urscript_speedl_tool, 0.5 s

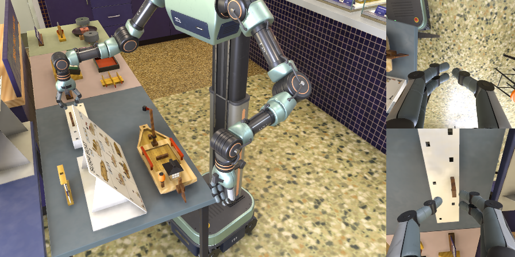R -627 859 1387, -7 100 4, -91 -4 -41, 31, tips 0 -25 145, 12 24 147, -12 23 146. L 78 827 731, -1 100 1, 56 2 -83, 4, tips 0 11 145, 12 -10 146, -12 -10 146. Base. Camera 1024, -1 59 81, 100 2 0

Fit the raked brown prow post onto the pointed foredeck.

speedl(in_tool([-0.012, 0.015, 0.015, -0.01, -0.21, 0.00]), a=5) # right
rq_move(192) # right
set_thumb([0.000, 0.000, 0.000]) # right
set_index([0.000, 0.000, 0.000]) # right
set_middle([0.000, 0.000, 0.000]) # right
speedl(in_tool([0.000, 0.001, 0.000, 0.00, 0.00, 0.00]), a=5) # left
rq_move(245) # left
set_thumb([0.000, 0.000, 0.000]) # left
set_index([0.000, 0.000, 0.000]) # left
set_middle([0.000, 0.000, 0.000]) # left
set_base([0.000, 0.000, 0.000])
